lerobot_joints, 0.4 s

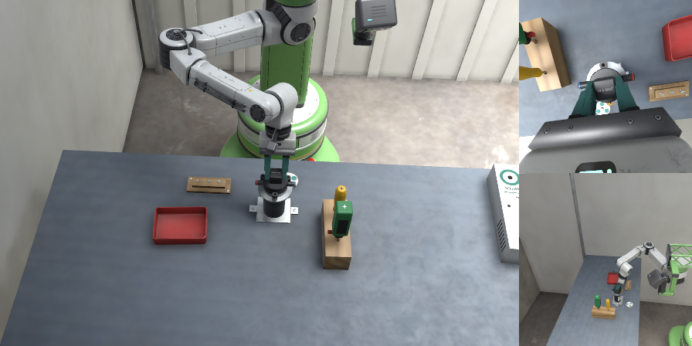R joints 64 96 -86 119 -100 79 57, 769 -31 1034, 34 0 -94, 0 -100 0, 36. Torso joints 414. Base. Camera 1807 -57 2344, -62 -1 -78, -4 100 2
{"j1.pos": 64.1, "j2.pos": 95.7, "j3.pos": -85.9, "j4.pos": 119.0, "j5.pos": -99.6, "j6.pos": 79.4, "j7.pos": 56.7, "grip.pos": 38, "t1.pos": 414.0, "forward.pos": 0.0, "left.pos": 0.0, "turn_left.pos": 0.0}

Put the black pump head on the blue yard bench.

{"j1.pos": 64.1, "j2.pos": 96.4, "j3.pos": -85.0, "j4.pos": 118.8, "j5.pos": -98.5, "j6.pos": 79.9, "j7.pos": 56.4, "grip.pos": 0, "t1.pos": 414.0, "forward.pos": 0.1, "left.pos": 0.2, "turn_left.pos": 0.0}
